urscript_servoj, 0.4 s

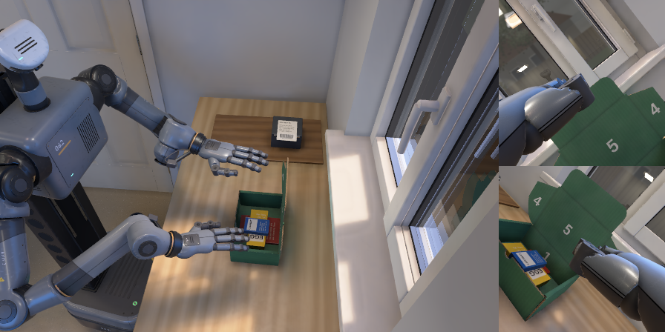R joints 16 50 -23 126 37 -57 23, 576 -159 962, 27 14 -95, 84 45 30, 40, tips 61 91 68, 33 143 96, 6 153 102, -22 144 98. L joints 31 22 -39 121 -14 -79 49, 598 38 1070, 56 -5 -83, -83 6 -56, 40, tips 59 -91 67, 33 -142 96, 6 -153 101, -22 -144 97. Torso joints 639. Base. Camera 800 -643 1896, -16 65 -74, 97 24 0
servoj([0.2716, 0.8800, -0.3999, 2.1997, 0.6407, -0.9968, 0.3983]) # right
rq_move(148) # right
set_thumb([0.061, 0.091, 0.068]) # right
set_index([0.033, 0.143, 0.096]) # right
set_middle([0.006, 0.153, 0.102]) # right
set_ring([-0.022, 0.144, 0.098]) # right
servoj([0.5435, 0.3840, -0.6759, 2.1093, -0.2384, -1.3732, 0.8627]) # left
rq_move(148) # left
set_thumb([0.059, -0.091, 0.067]) # left
set_index([0.033, -0.142, 0.096]) # left
set_middle([0.006, -0.153, 0.101]) # left
set_ring([-0.022, -0.144, 0.097]) # left
set_torso([0.639])
set_base([0.000, 0.000, 0.0000])

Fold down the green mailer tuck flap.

servoj([0.1448, 0.6989, -0.5986, 2.2180, 0.2540, -0.9075, 0.4832]) # right
rq_move(147) # right
set_thumb([0.062, 0.091, 0.068]) # right
set_index([0.034, 0.143, 0.096]) # right
set_middle([0.006, 0.152, 0.102]) # right
set_ring([-0.022, 0.144, 0.097]) # right
servoj([0.5739, 0.3989, -0.6703, 1.9243, -0.3149, -1.1416, 0.9481]) # left
rq_move(147) # left
set_thumb([0.061, -0.091, 0.068]) # left
set_middle([0.006, -0.153, 0.102]) # left
set_ring([-0.022, -0.144, 0.098]) # left
set_base([0.000, 0.000, -0.0002])
